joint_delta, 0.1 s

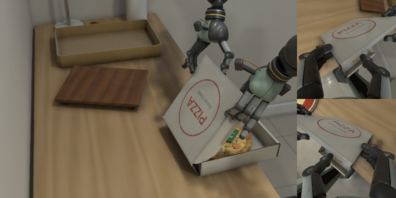R joints 109 59 -111 136 -47 -3 -143, 439 -103 207, 23 50 -84, 66 -71 -25, 70, tips 0 -45 145, 23 45 146, 0 43 146, -23 102 129. L joints 88 55 -84 142 -64 -15 -125, 423 82 207, 31 -45 -84, -52 -82 25, 70, tips 0 45 145, 23 -44 146, 0 -44 147, -23 -100 131. Torso joints 793. Base. Camera 840 849 791, -18 -81 -56, -97 22 -1

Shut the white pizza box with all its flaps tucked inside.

R490479490521484458513485t500501500i500498501m500493501r500500500 L498461479512469466536485t500500499i500502500m500507501r500497497 T499 B500500500
